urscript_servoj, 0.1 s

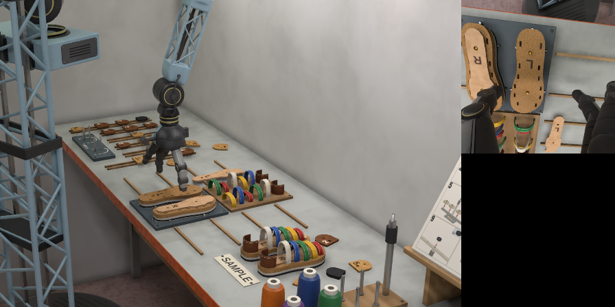R joints 45 66 -6 133 -17 -20 -99, 292 -287 85, 1 0 -100, 37 93 1, 138, tips 0 -82 176, 30 124 157, 0 79 178, -30 125 157. Torso joints 789. Base. Camera -1354 -1748 1020, 75 56 -36, 60 -80 1
servoj([0.7868, 1.1571, -0.1012, 2.3142, -0.3050, -0.3484, -1.7319])
rq_move(23)
set_thumb([0.000, -0.082, 0.176])
set_index([0.030, 0.124, 0.157])
set_middle([0.000, 0.079, 0.178])
set_ring([-0.030, 0.125, 0.157])
set_torso([0.789])
set_base([0.000, 0.000, 0.0000])

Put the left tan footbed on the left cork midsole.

servoj([0.7339, 1.1009, -0.0598, 2.2600, -0.2739, -0.2338, -1.6737])
rq_move(51)
set_thumb([0.000, -0.074, 0.175])
set_index([0.030, 0.125, 0.157])
set_middle([0.000, 0.069, 0.177])
set_base([0.000, 0.000, -0.0001])
